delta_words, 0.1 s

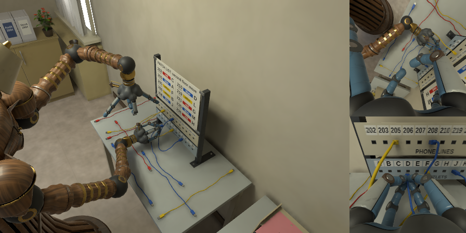R -99 1163 1224, 82 -1 57, 41 71 -58, 2, tips 0 -11 177, 11 0 178, 1 11 178, -11 0 178. L -220 851 1030, 0 100 0, -41 0 91, 20, tips 0 20 162, 146 0 157, 0 -20 162, -146 0 157. Base. Camera 2049, 1 65 76, 100 -2 0

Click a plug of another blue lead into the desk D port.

R right 2 down 2 away 1 tipaway 0 close 2t500511494i483500489m499481488r518500489 L right 0t500500499i500500500m500501500r500500500 B500500500
